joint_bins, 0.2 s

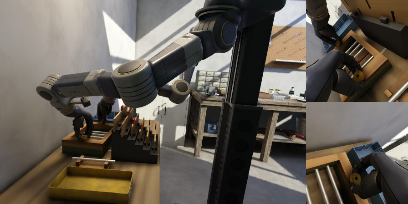R joints -64 47 59 63 -73 -77 70, 536 -26 77, 0 1 -100, 62 -78 0, 22, tips 15 28 124, 24 65 125, 7 66 125, -10 40 63, -21 39 57. L joints 34 62 -78 50 98 -80 -94, 533 175 77, 0 0 -100, 20 98 0, 21, tips 14 -28 124, 24 -65 126, 6 -65 125, -10 -40 63, -20 -39 57. Torso joints 655. Base. Camera 209 765 369, 9 -97 -21, -99 -10 7

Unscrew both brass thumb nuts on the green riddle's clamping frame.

116 105 133 166 179 158 38 19 128 128 128 128 128 128 128 128 128 128 128 127 128 128 127 160 115 118 173 104 172 208 18 128 128 128 128 128 128 128 128 128 128 128 127 128 128 127 128 128 128 128
